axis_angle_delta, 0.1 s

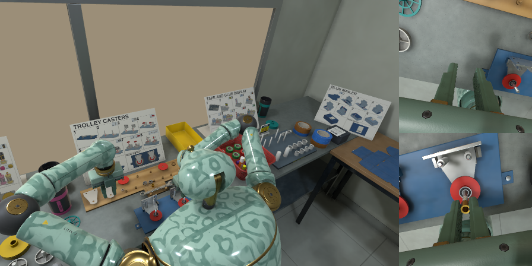R 392 -93 85, 1 0 -100, -1 -100 0, 12. L 475 204 175, -1 1 -100, -1 -100 -1, 24. Base. Camera -184 315 926, 64 -50 -58, -55 -83 10

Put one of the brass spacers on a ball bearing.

right position: 0.0 0.0 -0.3; rotation: 0.95 0.22 -0.22 0.1; gripper: 0.0
left rotation: -0.01 0.34 0.94 0.1
base: 0.0 0.0 0.0
